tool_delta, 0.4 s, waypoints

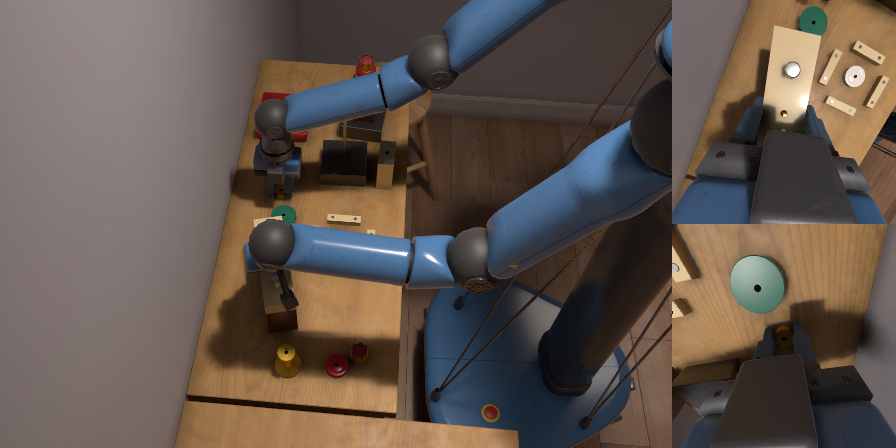R -118 1190 923, 0 100 0, -100 0 9, 27. L -114 1103 687, -7 90 42, 99 0 17, 56. Base. Camera 1204, 0 82 57, 100 0 0

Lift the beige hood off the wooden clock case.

R500500501500500500549 L500499500500500500490
